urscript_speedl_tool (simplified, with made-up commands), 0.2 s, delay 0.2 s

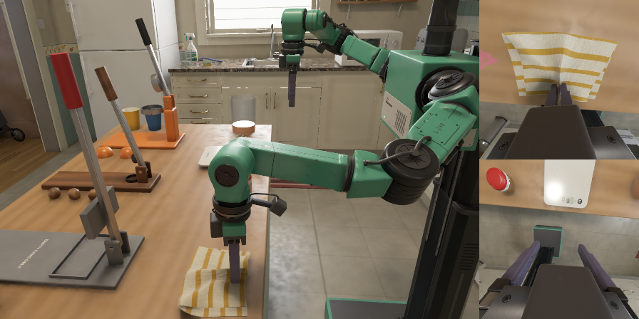R 156 265 1057, 0 100 0, 10 0 99, 80. L -21 471 515, -1 100 0, -8 0 100, 6. Camera 485, -1 41 91, 100 2 0

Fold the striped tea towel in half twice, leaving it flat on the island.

right: speedl(in_tool([0.000, -0.002, 0.000, 0.00, 0.00, 0.00]), a=5)
right: rq_move(0)
left: speedl(in_tool([0.001, -0.003, -0.009, 0.01, -0.01, 0.00]), a=5)
left: rq_move(255)
